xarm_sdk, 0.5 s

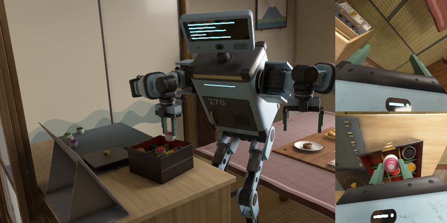R 538 -50 155, -1 0 -100, 11 99 -1, 43. L 355 446 188, 0 0 -100, -25 97 0, 110. Base. Camera 1615 773 613, -77 -59 -26, -59 80 -6
right.set_servo_cartesian([538.3, -49.6, 155.1, -179.7, -0.7, 173.5])
right.set_gripper_position(330)
left.set_servo_cartesian([354.6, 445.5, 188.2, 179.8, 0.3, -165.7])
left.set_gripper_position(850)
base.move(0.0, 0.0, 0.0)

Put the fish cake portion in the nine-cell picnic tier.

right.set_servo_cartesian([537.3, -49.7, 106.7, -179.7, -0.7, 173.5])
right.set_gripper_position(300)
left.set_servo_cartesian([354.8, 445.7, 188.2, 179.8, 0.2, -165.7])
base.move(0.1, -0.1, 0.0)
